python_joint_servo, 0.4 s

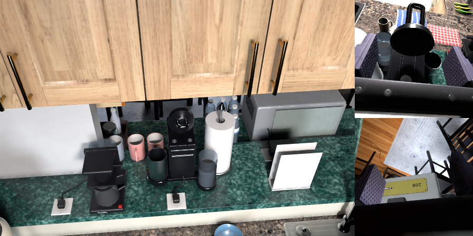R joints 128 34 -85 126 -49 92 -86, 297 -92 403, 0 0 -100, 0 -100 0, 94. L joints 119 81 -103 120 -154 92 78, 494 551 410, 63 74 -24, 76 -65 0, 94. Torso joints 525. Base. Camera 1352 1396 1294, -53 -54 -66, -70 71 -2
right.servo_j([2.234, 0.593, -1.489, 2.203, -0.859, 1.597, -1.498])
right.gripper.move(0.094)
left.servo_j([2.079, 1.417, -1.793, 2.087, -2.689, 1.598, 1.363])
left.gripper.move(0.094)
torso.move(0.525)
base.move(0.000, 0.000, 0.000)

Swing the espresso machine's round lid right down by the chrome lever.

left.servo_j([2.070, 1.325, -1.747, 1.758, -2.479, 1.456, 1.203])
left.gripper.move(0.068)
